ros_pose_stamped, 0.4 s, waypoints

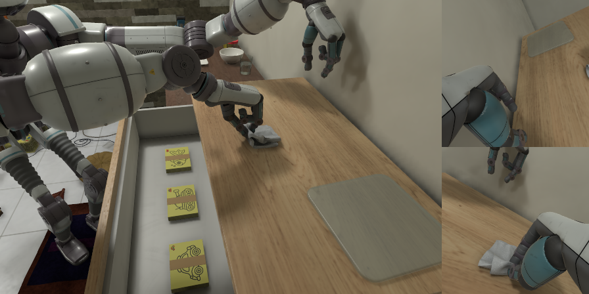R 864 212 982, 16 20 -97, 73 63 26, 0, tips 22 49 152, 25 68 154, 9 56 79. L 938 480 1079, 1 0 -100, -93 35 0, 22, tips 21 -28 153, 22 -88 155, 9 -54 93. Camera 1126 -306 1377, -44 65 -62, 83 56 1
right_pose: {position: {x: 0.8641, y: 0.2121, z: 0.9824}, orientation: {x: 0.411, y: 0.902, z: 0.128, w: 0.032}}
right_gripper: {position: 0.0000}
right_thumb: {thumb_x: 0.0222, thumb_y: 0.0490, thumb_z: 0.1519}
right_index: {index_x: 0.0253, index_y: 0.0681, index_z: 0.1541}
right_middle: {middle_x: 0.0088, middle_y: 0.0556, middle_z: 0.0787}
left_pose: {position: {x: 0.9379, y: 0.4803, z: 1.0793}, orientation: {x: -0.568, y: 0.823, z: -0.001, w: 0.003}}
left_gripper: {position: 0.0223}
left_thumb: {thumb_x: 0.0211, thumb_y: -0.0283, thumb_z: 0.1532}
left_index: {index_x: 0.0221, index_y: -0.0880, index_z: 0.1550}
left_middle: {middle_x: 0.0090, middle_y: -0.0540, middle_z: 0.0932}

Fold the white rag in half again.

right_pose: {position: {x: 0.8644, y: 0.2123, z: 0.9825}, orientation: {x: 0.411, y: 0.902, z: 0.128, w: 0.032}}
right_gripper: {position: 0.0056}
right_thumb: {thumb_x: 0.0217, thumb_y: 0.0385, thumb_z: 0.1529}
right_index: {index_x: 0.0237, index_y: 0.0774, index_z: 0.1550}
right_middle: {middle_x: 0.0088, middle_y: 0.0548, middle_z: 0.0880}
left_pose: {position: {x: 0.9381, y: 0.4804, z: 1.0795}, orientation: {x: -0.568, y: 0.823, z: -0.001, w: 0.003}}
left_thumb: {thumb_x: 0.0213, thumb_y: -0.0283, thumb_z: 0.1532}
left_index: {index_x: 0.0219, index_y: -0.0881, index_z: 0.1550}
left_middle: {middle_x: 0.0089, middle_y: -0.0539, middle_z: 0.0932}
